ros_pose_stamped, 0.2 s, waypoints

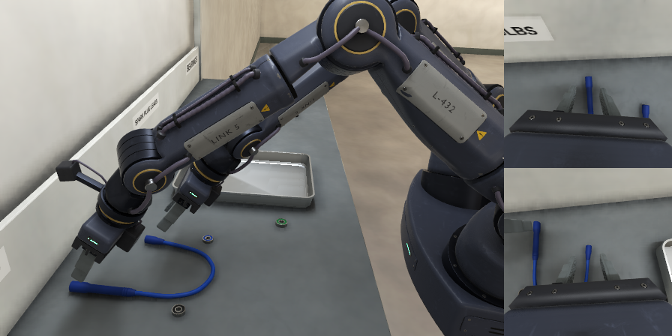R 634 136 919, 58 9 -81, 16 -99 0, 45. L 696 298 922, 50 1 -87, 2 -100 0, 45. Base. Camera 341 737 1358, 19 -87 -45, -97 -24 4
right_pose: {position: {x: 0.6338, y: 0.1364, z: 0.9194}, orientation: {x: -0.948, y: -0.077, z: -0.307, w: 0.025}}
right_gripper: {position: 0.0450}
left_pose: {position: {x: 0.6957, y: 0.2976, z: 0.9224}, orientation: {x: -0.966, y: -0.011, z: -0.258, w: 0.003}}
left_gripper: {position: 0.0447}
base: {forward: 0.0000, left: 0.0000, turn_left: 0.000}

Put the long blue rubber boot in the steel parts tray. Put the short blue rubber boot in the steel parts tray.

right_pose: {position: {x: 0.6392, y: 0.1367, z: 0.9102}, orientation: {x: -0.948, y: -0.077, z: -0.307, w: 0.025}}
left_pose: {position: {x: 0.6999, y: 0.2969, z: 0.9130}, orientation: {x: -0.966, y: -0.011, z: -0.258, w: 0.003}}
